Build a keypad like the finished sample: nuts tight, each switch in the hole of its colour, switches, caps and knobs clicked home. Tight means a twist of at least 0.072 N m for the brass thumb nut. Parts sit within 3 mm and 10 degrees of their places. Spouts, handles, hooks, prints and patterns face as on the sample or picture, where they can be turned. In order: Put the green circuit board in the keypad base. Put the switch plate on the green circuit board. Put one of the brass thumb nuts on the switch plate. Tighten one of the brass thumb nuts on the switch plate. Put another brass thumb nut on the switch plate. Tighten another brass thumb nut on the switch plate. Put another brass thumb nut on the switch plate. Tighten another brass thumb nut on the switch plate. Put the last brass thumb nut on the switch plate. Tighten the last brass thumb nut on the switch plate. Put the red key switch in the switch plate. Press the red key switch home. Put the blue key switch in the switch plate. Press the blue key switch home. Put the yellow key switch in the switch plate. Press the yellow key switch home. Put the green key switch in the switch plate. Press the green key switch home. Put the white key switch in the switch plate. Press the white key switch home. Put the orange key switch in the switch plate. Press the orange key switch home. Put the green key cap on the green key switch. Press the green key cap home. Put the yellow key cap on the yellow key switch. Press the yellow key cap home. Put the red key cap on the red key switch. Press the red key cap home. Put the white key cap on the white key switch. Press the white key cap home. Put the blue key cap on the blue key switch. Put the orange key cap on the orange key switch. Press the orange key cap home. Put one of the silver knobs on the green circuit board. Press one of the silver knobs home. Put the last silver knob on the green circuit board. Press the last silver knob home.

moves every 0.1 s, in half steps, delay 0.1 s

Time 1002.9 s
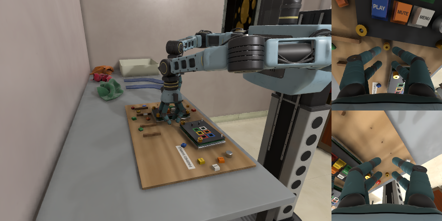C523 R512576498500600500539500592022t518481631i519519631m481519631r481481631e558515559 L507589437503600495591500542021t519519631i519481631m481481631r481519631e555516384

hold
hold
L502506498
L502514498
L502518498
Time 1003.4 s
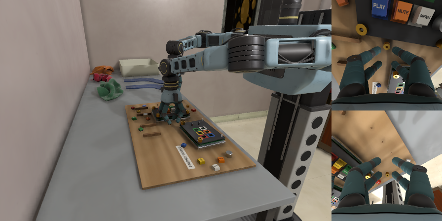C523 R512576498500600500539500592022t518481631i519519631m481519631r481481631e558515559 L507590436503600495591500542021t519519631i519481631m481481631r481519631e555517384

L502518498
L502514498
L502510500
L504506500
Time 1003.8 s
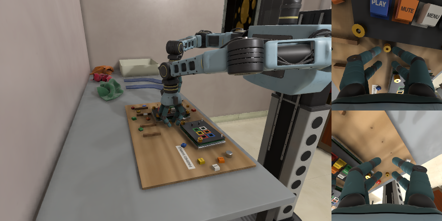C523 R512576498500600500539500592022t518481631i519519631m481519631r481481631e558515559 L507593436503600494591500542021t519519631i519481631m481481631r481519631e555518385

hold
hold
L502500498
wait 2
L502498498
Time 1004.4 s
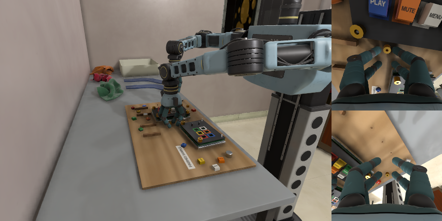C523 R512576498500600500539500592022t518481631i519519631m481519631r481481631e558515559 L507593436503600495591500542021t519519631i519481631m481481631r481519631e555518385

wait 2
L504496498t500495500i500505500m500504500r500495500
L504494500
Lt500495500i500505500m500505500r500495500
Lt500495500i500505500m500505500r500495500
Lt500499500i500501500m500505500r500495500
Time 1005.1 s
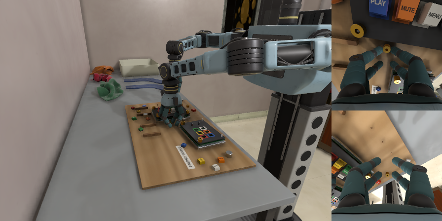C523 R512576498500600500539500592022t518481631i519519631m481519631r481481631e558515559 L507593436503600495591500542013t519514631i519485631m481485631r481514631e555518384

Lm500505500r500495500
Lm500505500r500495500
Lm500505500r500495500
Lm500505500r500495500
